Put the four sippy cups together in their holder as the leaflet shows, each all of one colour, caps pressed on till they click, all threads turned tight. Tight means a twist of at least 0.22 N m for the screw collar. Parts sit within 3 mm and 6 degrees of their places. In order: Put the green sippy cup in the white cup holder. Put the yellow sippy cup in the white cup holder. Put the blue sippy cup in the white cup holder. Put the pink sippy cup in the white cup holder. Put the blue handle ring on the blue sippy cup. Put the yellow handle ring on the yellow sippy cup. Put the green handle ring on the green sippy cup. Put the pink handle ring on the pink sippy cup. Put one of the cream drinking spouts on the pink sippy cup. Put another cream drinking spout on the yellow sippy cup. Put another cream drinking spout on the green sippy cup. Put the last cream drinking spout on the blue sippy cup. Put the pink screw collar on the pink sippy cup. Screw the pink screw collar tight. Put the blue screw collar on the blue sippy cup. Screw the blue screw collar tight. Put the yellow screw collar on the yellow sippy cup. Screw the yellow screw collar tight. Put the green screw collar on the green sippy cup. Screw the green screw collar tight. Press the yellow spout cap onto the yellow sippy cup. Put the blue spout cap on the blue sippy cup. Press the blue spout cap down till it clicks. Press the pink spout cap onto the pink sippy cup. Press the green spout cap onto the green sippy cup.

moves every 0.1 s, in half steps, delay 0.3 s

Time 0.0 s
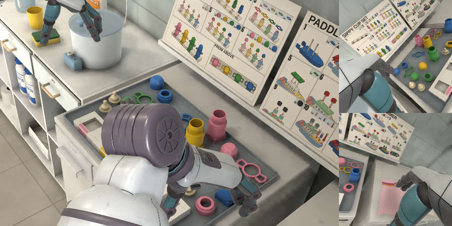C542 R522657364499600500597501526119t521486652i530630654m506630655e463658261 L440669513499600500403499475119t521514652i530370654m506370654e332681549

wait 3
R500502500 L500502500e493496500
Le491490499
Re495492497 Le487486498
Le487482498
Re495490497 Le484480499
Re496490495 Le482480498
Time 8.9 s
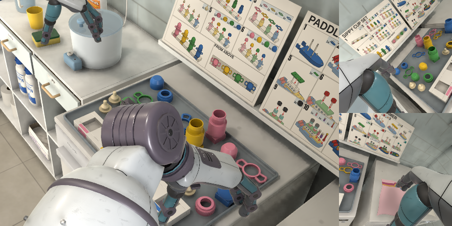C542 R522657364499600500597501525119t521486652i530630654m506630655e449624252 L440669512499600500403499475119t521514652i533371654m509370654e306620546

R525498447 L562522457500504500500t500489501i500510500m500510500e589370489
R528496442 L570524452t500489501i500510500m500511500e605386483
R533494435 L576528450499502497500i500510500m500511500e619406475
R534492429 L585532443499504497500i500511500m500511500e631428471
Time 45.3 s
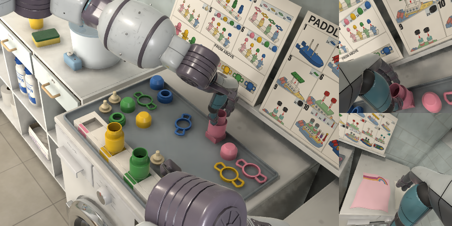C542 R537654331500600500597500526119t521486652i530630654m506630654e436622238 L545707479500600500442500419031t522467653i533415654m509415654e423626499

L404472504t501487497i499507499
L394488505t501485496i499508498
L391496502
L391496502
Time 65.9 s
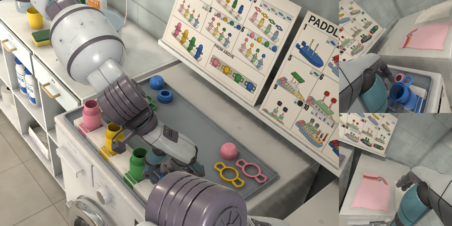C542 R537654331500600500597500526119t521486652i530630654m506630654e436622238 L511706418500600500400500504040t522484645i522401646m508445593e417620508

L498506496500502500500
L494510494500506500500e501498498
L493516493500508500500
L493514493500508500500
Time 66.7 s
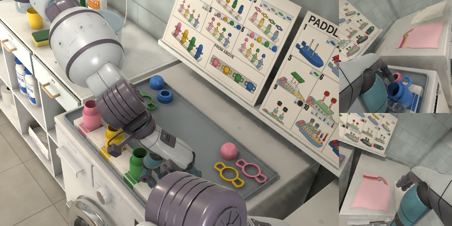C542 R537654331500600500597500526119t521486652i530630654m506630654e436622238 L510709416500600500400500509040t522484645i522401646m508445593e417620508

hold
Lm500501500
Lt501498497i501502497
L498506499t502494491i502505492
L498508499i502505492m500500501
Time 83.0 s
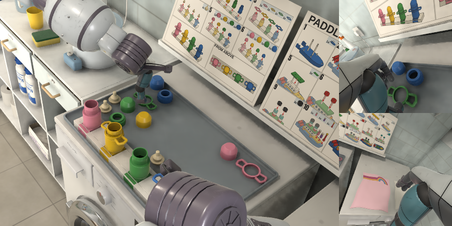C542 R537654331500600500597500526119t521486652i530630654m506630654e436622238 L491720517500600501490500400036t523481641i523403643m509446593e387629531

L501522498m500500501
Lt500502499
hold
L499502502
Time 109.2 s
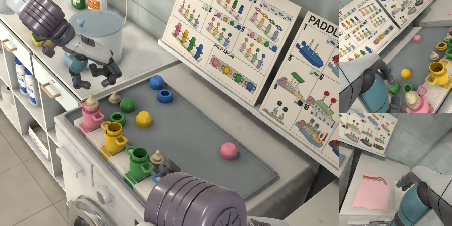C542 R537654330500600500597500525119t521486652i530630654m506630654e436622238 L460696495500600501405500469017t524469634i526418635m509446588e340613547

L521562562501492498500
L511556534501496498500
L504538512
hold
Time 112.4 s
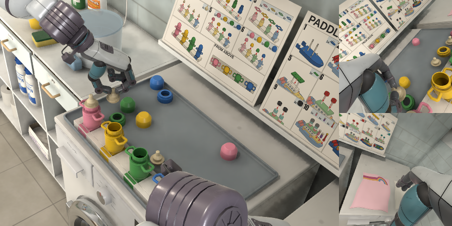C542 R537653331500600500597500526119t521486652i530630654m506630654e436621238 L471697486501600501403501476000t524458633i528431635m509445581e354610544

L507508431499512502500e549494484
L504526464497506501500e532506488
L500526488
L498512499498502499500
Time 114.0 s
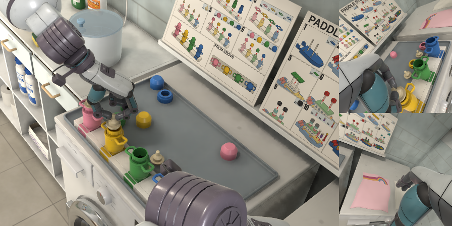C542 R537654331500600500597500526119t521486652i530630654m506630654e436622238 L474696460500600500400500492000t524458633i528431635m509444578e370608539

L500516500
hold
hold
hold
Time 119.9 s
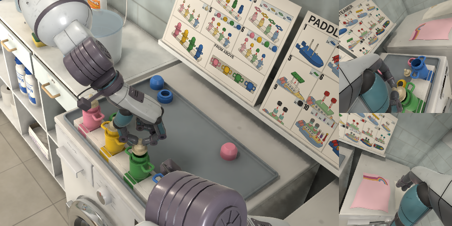C542 R537654331500600500597500526119t521486652i530630654m506630654e436622238 L492696438500600500400500501000t524458633i527431636m509445579e396606525

L502514501
hold
hold
hold
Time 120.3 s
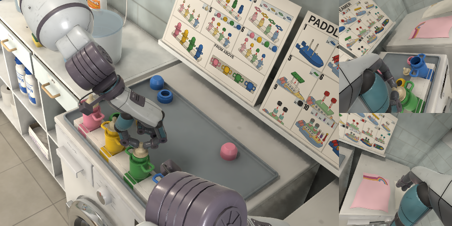C542 R537654331500600500597500526119t521486652i530630654m506630654e436622238 L492700439500600500400500501000t524458633i527431636m509445579e396608525

Lt501497499i501503498m500499500
L500500500t500499500i500501500m500499500
Lt500501500i500499500m500501500
Lm500501500
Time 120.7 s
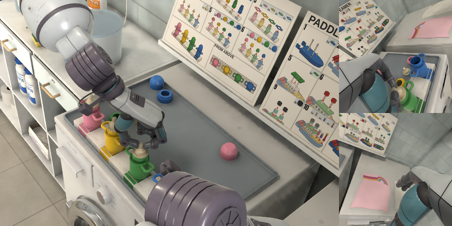C542 R537654331500600500597500526119t521486652i530630654m506630654e436622238 L492700439500600500400500501000t524458633i527431636m509445579e396608525

Lt500501500i500499500
L500496500t500501500i500499500
L503476499t500503500i499497500e498480499
L509456497t500507500i499492500m500500504e499466497
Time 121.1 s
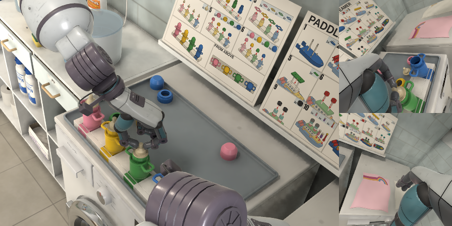C542 R537654331500600500597500526119t521486652i530630654m506630654e436622238 L492700439500600500400500501001t524459633i527430636m509445579e396608525

L534454489t500509502i498489500m500500507
L558474481t500506500i499491499m500500510
L579506475t500501499
L587536473m500500506
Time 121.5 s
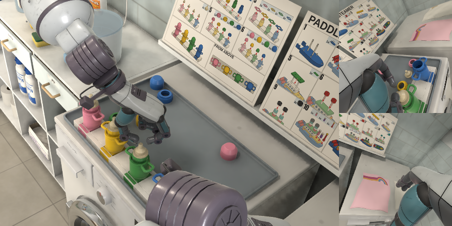C542 R537653331500600500597500526119t521486652i530630654m506630654e436622238 L494694438501600500400501501009t524464633i526424636m509446581e396605525

L586556475m500500504
L582560477
L568566480e551538452
L553572485e542542458
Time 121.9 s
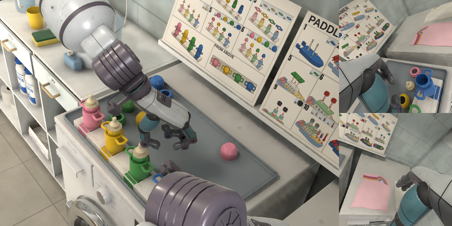C542 R537654330500600500597500525119t521486652i530630654m506630654e436622238 L509697433499600500400499501015t524467633i526417635m509446591e406605517

L532568492e525540473
L517556497
L504534501
hold
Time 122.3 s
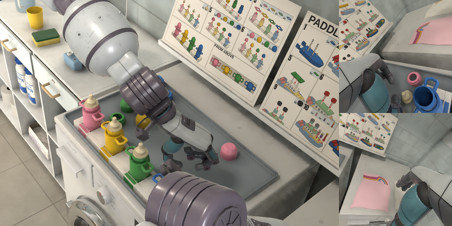C542 R537654330500600500597500525119t521486652i530630654m506630654e436622238 L522710430499600500400499501015t524467633i526417635m509446592e418613506

hold
hold
L498514499t500499500i500501500
L498528499t500495500i500504500
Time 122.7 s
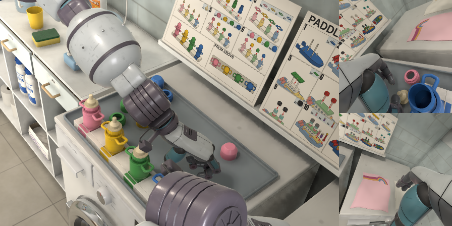C542 R537654331500600500597500526119t521486652i530630654m506630654e436622238 L523716429500600500400500501015t524467633i526417635m509446592e419618504

L497536501
L499532502i500504500
L500520500i500504500
L500510500t500499500i500504500
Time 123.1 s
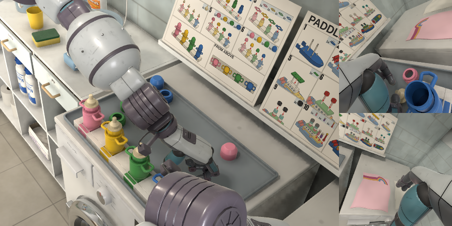C542 R537654330500600500597500526119t521486652i530630654m506630654e436622238 L523719429500600500400500501011t524464633i526419635m509446592e419619504

Lt500499500i500504500
L500504500t500497500i500505500
Lt500497500
L500494500t500496500i500505500
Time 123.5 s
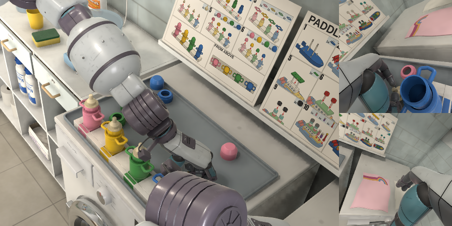C542 R537654331500600500597500526119t521486652i530630654m506630654e436622238 L523723429500600500400500501005t524461633i527425635m509446592e420622504

L498468499t500496500i500505500
L498440499t500499500i500502500
L498416499t500499499i500501499
L493406496500502500500t501497498i501503498m500500496e491440511
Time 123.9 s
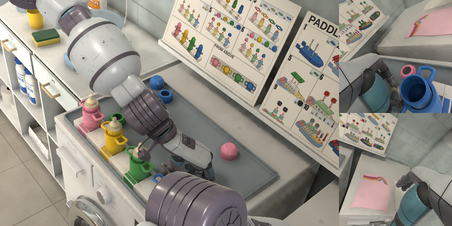C542 R537654331500600500597500526119t521486652i530630654m506630654e436622238 L523722429500600500400500501000t524458633i527429635m509446592e420622504

L485402486500506500500i501503498
L474406474502510501500t501496498i501504498m500500496
L457422453502518501500m500500496
L444448437501524503500m500500496
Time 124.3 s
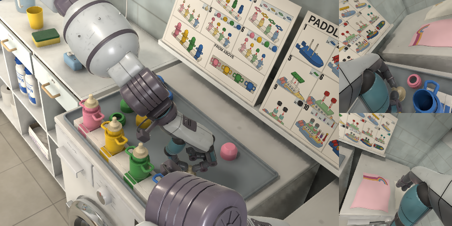C542 R537654331500600500597500526119t521486652i530630654m506630654e436622238 L522705429501600500400501501000t524457633i527430635m509446590e418614506

L448492444499520502500t500496499m500500496
L468522465499512502500m500500496
L485532486499506502500
Lm500500496
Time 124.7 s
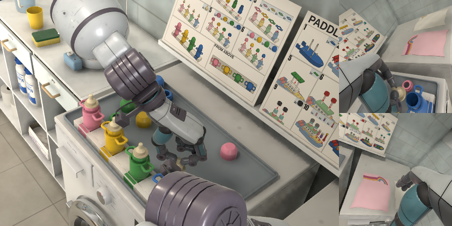C542 R537654331500600500597500526119t521486652i530630654m506630654e436622238 L513692419501600501401501514000t524457632i528430635m509445585e415604508

hold
hold
Lm500499499
hold
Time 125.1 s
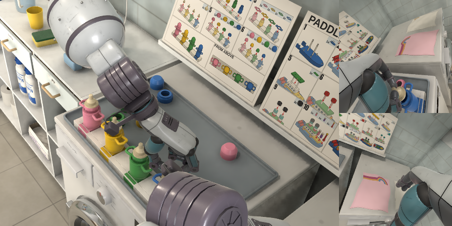C542 R537654331500600500597500526119t521486652i530630654m506630654e436622238 L510696416500600501402500518000t524457633i528430635m509445581e416606508

L502504501
L502510501e502498497
L500518500
L500522500
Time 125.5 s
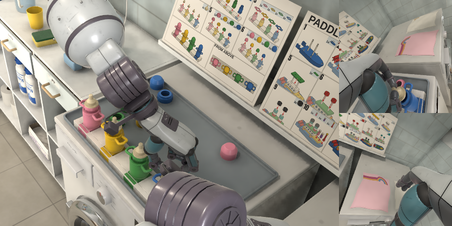C542 R537654331500600500597500526119t521486652i530630654m506630654e436622238 L510696416500600500402500518000t524457633i528430635m509445579e416606508

L500522500
hold
hold
L499502502
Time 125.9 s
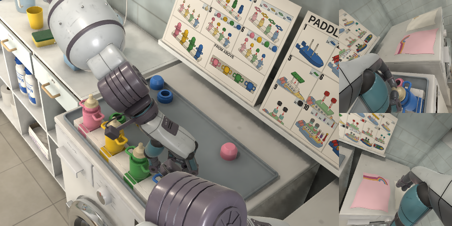C542 R537654331500600500597500526119t521486652i530630654m506630654e436622238 L510699416500600500402500518000t524457633i528430635m509444579e416607507

hold
L500500500t501498499i500502499
Lt500499500i500501500
L500498500t500501500i500499500
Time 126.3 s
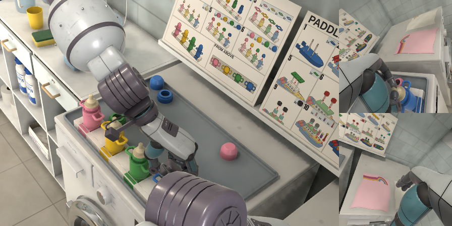C542 R537654331500600500597500526119t521486652i530630654m506630654e436622238 L510700416500600500402500518000t524457633i528431635m509444579e416608507

hold
Lt500501500i500499500
Lt500501500i500499500
L500488500t500505500i499494500m500500501
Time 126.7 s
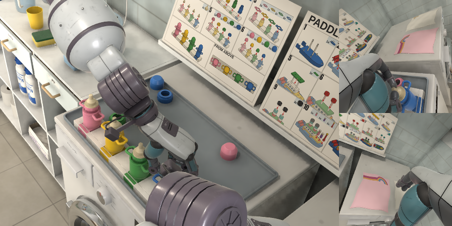C542 R537654331500600500597500526119t521486652i530630654m506630654e436622238 L510700416500600500402500518001t524458633i527430635m509444579e416608507

L500468500t500509501i498489500m500501506
L500452500m500500507
L498450499t500504500i499494500m500500507
L499462497m499500507
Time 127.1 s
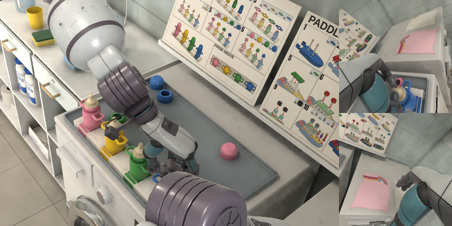C542 R537654331500600500597500526119t521486652i530630654m506630654e436622238 L510698416500600500402500518006t524461633i527425635m509445580e416607507

L501478498m499501506
Lt500499500m500500505
hold
Lm500500501
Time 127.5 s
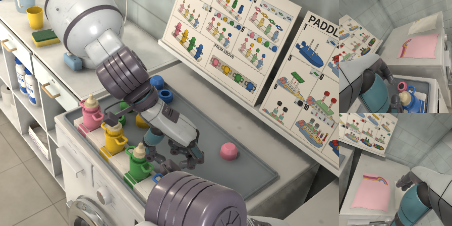C542 R537653331500600500597500526119t521486652i530630654m506630654e436622238 L510689415501600500402500518015t524467633i526417635m508445589e415602508

Lt501501501i500498502m500500501
Lt501508510i500489512m499499514
Lt501523518i502472519m498487538
Lt501534518i503461515m499453556
Lt498535509i506468505m501429544
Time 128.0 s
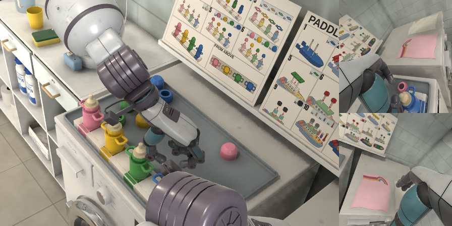C542 R537654331500600500597500526119t521486652i530630654m506630654e436622238 L510689416500600500402500518016t524467634i525416637m509446594e415602508

Lt498524501i507484499m502448522
Lt497511498i505495499m502471502
Lt498505498m501488499
hold
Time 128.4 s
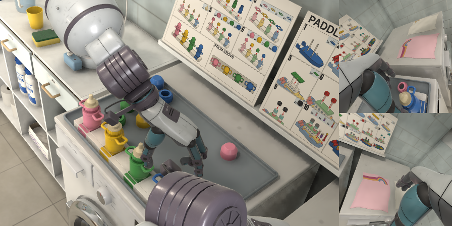C542 R537654331500600500597500526119t521486652i530630654m506630654e436622238 L510689416500600500402500518091t524501654i529375655m507403652e415602508

hold
Lt500501500
L500498500500498500500t500493502i500502501m500501500
L502482501500478500500t500489502i500505501m500505500
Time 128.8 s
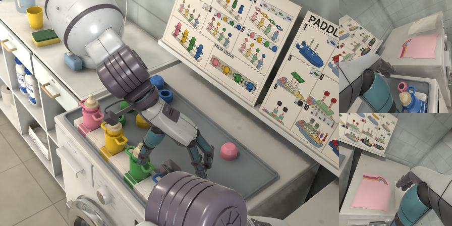C542 R537654331500600500597500526119t521486652i530630654m506630654e436622238 L510689416500600500402500518119t521513652i533371654m509371655e415602508

L504464501500454500500t500486501i500508501m500508500e514472478
L516456498500430500500t500488500i500509500m500510500
L529464495500412500500t500490500i500509500m500511500
L551492495500400500500t500491500i500510500m500511500
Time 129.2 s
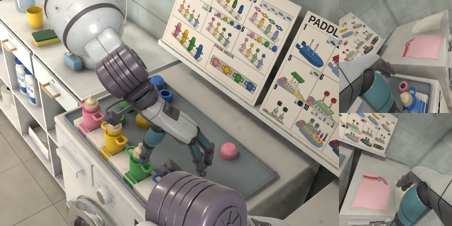C542 R537654331500600500597500526119t521486652i530630654m506630654e436622238 L510687416500600500400500509110t521505654i533375655m509374654e415602508

L568522495502400501500i500510500m500511500
L574554496502410501500t500495500i500510500m500511500
L570572498503422499500t500496500i500509500m500505500
L555586500503440499500i500503500m500505500
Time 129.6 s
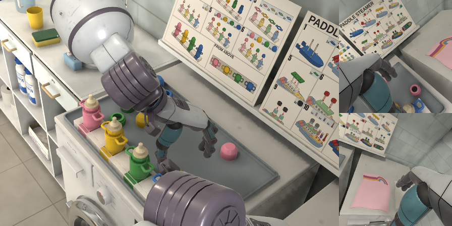C542 R537653330500600500597500525119t521486652i530630654m506630654e436622238 L518682416500600499414500449084t521492653i533388655m509387654e424598495

L539590499503458499500t500497500i500503500m500504500
L523594498504474498500t500499500i500500499m500501500
L513592499502486497500t500490499i500506499m500505499
L506582499t500499500i500501500m500501500
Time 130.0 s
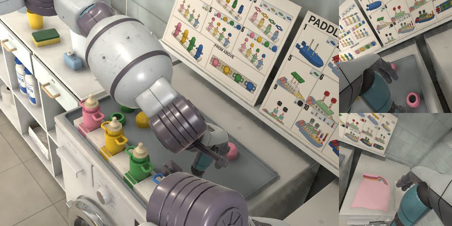C542 R537654330500600500597500525119t521486652i530630654m506630654e436622238 L531697416499600499449499414070t521487653i533397655m509396655e438609474

L502566501t500495500i500503500m500504500
L500538500t500504500i500498500m500499500
L500516500m500499500
Lt500503500
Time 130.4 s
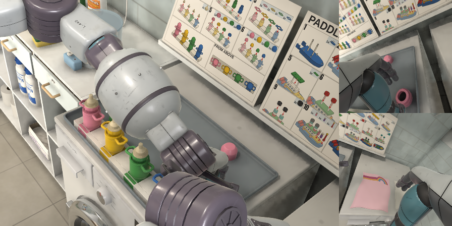C542 R537654331500600500597500526119t521486652i530630654m506630654e436622238 L533714415500600500457500410062t521482653i533400655m509400654e441621465

hold
L498502499t500498500i500501500m500501500
L500518500t500494500i500505500m500505500
L502536501t500491500i500508500m500508500
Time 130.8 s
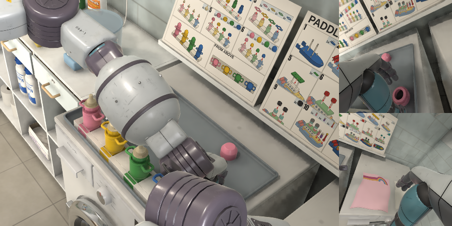C542 R537653331500600500597500526119t521486652i530630654m506630654e436622238 L533718416501600500457500410066t521485653i533399654m509399654e441624465

L502536501t500489500i500511500m500510500
L502520501t500490500i500511500m500511500
L500508500t500500499i501500500m500501500
Lt501495499i500501500m500501499
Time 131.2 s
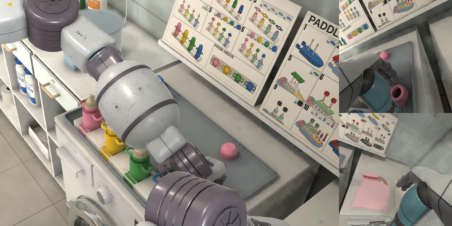C542 R537654331500600500597500525119t521486652i530630654m506630654e436622238 L533722416500600500457500410053t521478653i533405654m509405654e441626464

Lt501488498i499503499m500504498
L500498500500498500500t501484497i499507499m500507498
L500476500500482500500
L500452500500464500500t501485497i499509498m500509498
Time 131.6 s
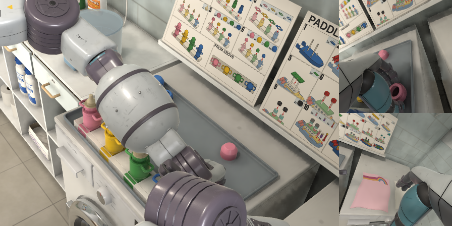C542 R537654331500600500597500526119t521486652i530630654m506630654e436622238 L533724416501600500457501410044t522474653i534409654m509409654e441627463

L501426498500442500500
L498414499499424502500
L494406501499410502500t501484497
L487408508501404503500e516472429
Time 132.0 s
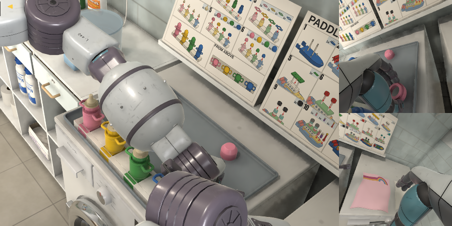C542 R537654331500600500597500526119t521486652i530630654m506630654e436622238 L533718416501600500472500404042t522472653i534410654m509410654e442626461

L474418521501402503500e512456446
L461428534501400503500e505448474
L443444551499400502500e497444519
L429460564499402502500e486440558
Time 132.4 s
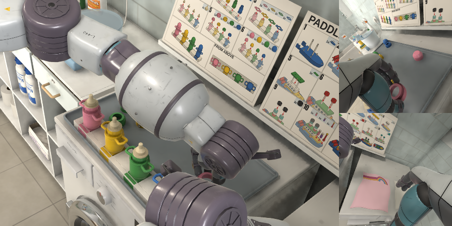C542 R537654330500600500597500525119t521486652i530630654m506630654e436622238 L531700417501600500534499406042t522473653i533410654m509410654e445622450

L420472574499406502500e475452596
L416480577498408503500e463474622
L413488577497410505500e449504643
L413486577495412504500
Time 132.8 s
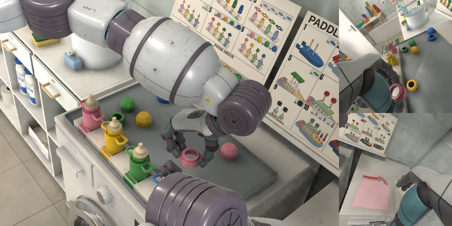C542 R537653330500600500597500526119t521486652i530630654m506630654e436622238 L520689427502600501586499449042t521473653i533410654m509410654e444611453

L413484577496412502500
L413484577496412502500
L412484576496412502500
L415486575494412501500e379490641
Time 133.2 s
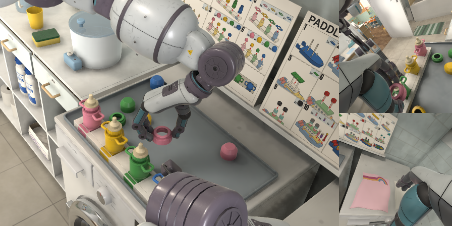C542 R537654331500600500597500526119t521486652i530630654m506630654e436622238 L502687442502600502600498508042t521473653i533410654m509410654e434608481

L415484575494412501500e364488633
L415484575494412501500e354492624
L412486576494412501500e340496615
L412488576494412501500e329498603
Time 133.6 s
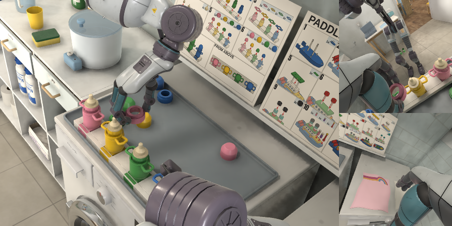C542 R537654331500600500597500526119t521486652i530630654m506630654e436622238 L485684457502600502577497564042t521473653i533410654m509411654e414606510

L414490573496408499500
L419500569496406499500
L438526555497404498500
L459552537497404498500
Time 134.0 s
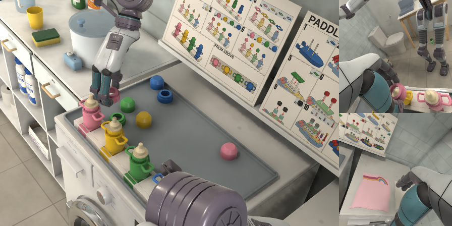C542 R537654331500600500597500526119t521486652i530630654m506630654e436622238 L468682472500600502525498597042t521473653i533410654m509411654e383604533

L479562517497420498500e407518521
L494556506497444498500e451510509
L501536498497470498500
hold
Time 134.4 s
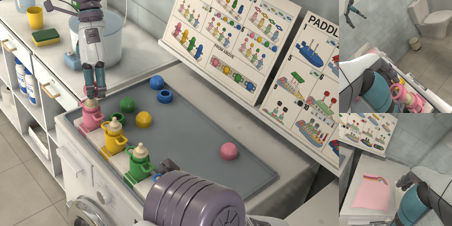C542 R537653331500600500597500526119t521486652i530630654m506630654e436622238 L456688482500600502460498592042t521473653i533410654m509411654e351607545

hold
hold
hold
hold
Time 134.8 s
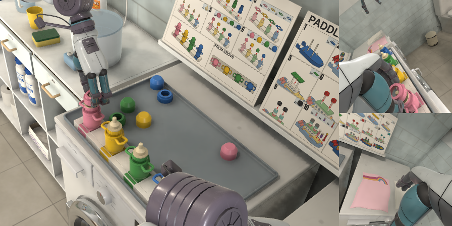C542 R537654330500600500597500525119t521486652i530630654m506630654e436622238 L456694482500600500444500583042t521473653i533410654m509411654e345609546

L496514502501500503500
L492524504501498506500
L492530504
L497522501499504502500
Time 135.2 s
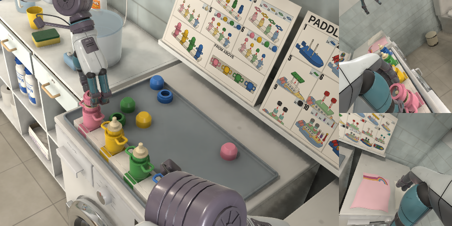C542 R537654331500600500597500526119t521486652i530630654m506630654e436622238 L456694482500600500444500583042t521473653i533410654m509411654e344609546

L498514499500528500500
L500512500502556501500t501483497i500507500
L500512500503582502500e574504486
L500512500503600502500e599500477
